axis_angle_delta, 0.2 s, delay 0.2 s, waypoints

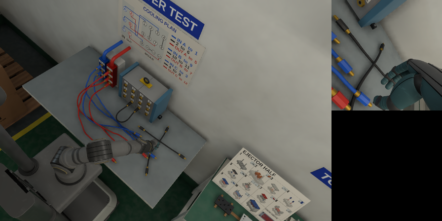R 444 -223 87, -1 -22 -98, 100 -5 0, 24, tips 13 21 104, 18 58 105, 4 57 105. Base. Camera -76 -409 1392, 50 19 -84, 61 -77 19

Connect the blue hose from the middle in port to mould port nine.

position: -0.1 -1.7 -2.3; rotation: -0.22 -0.28 0.93 6.1; thumb: 0.0 0.0 0.0; index: 0.0 -0.1 -0.1; middle: 0.0 0.0 0.0
base: 0.0 0.0 0.0
